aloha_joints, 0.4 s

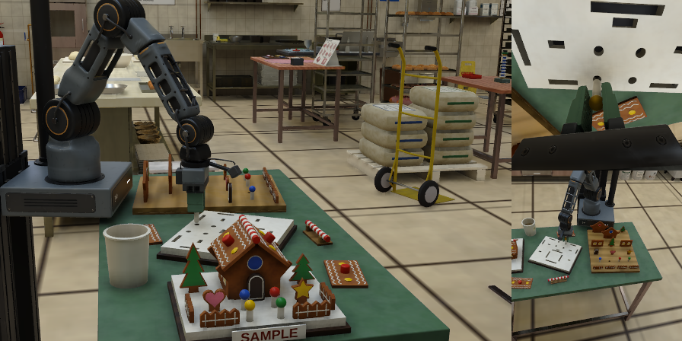R joints 26 26 121 0 33 -23, 406 -171 77, 1 0 -100, -5 -100 0, 17. Torso joints 539. Base. Camera 551 -1713 559, 0 97 -25, 100 0 1
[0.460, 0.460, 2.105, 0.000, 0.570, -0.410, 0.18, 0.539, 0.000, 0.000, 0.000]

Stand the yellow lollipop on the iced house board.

[0.460, 0.489, 2.101, 0.000, 0.545, -0.410, 0.13, 0.539, 0.000, 0.000, 0.000]
